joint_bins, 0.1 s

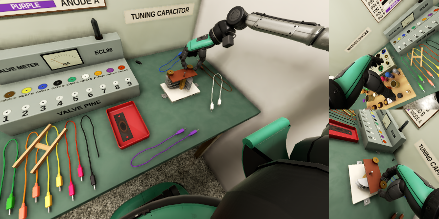R joints 114 82 -114 95 116 -52 -44, 504 -383 901, 0 0 -100, 69 72 0, 27, tips 16 26 124, 24 67 125, 6 68 125, -10 42 58, -22 41 52. L joints 85 127 -52 140 105 -65 20, 319 378 1071, 0 0 -100, -100 0 0, 96, tips 15 12 123, 21 -106 124, 4 -106 125, -13 -107 122, -28 -104 102. Torso joints 223. Base. Head -28 47. Camera 133 -37 1262, 49 -32 -81, -46 -89 7

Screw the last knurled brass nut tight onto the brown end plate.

120 113 134 106 142 100 83 74 128 128 128 128 128 128 128 128 128 128 128 128 128 128 128 128 128 128 128 128 128 128 255 128 128 128 128 128 128 128 128 128 128 128 128 128 128 128 128 128 128 128 128 128
